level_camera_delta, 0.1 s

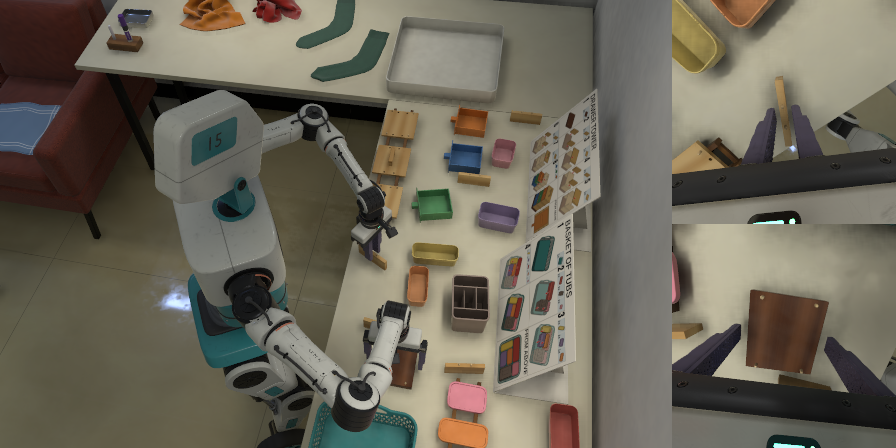R 48 1634 703, 0 100 -1, -98 0 22, 128. L -1 1625 1045, 0 100 0, -66 0 -75, 24. Base. Camera 2470, -6 81 58, 100 7 0

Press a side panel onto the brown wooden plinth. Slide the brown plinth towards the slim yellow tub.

R500519500500500500500 L500516500500500500500 B500500500
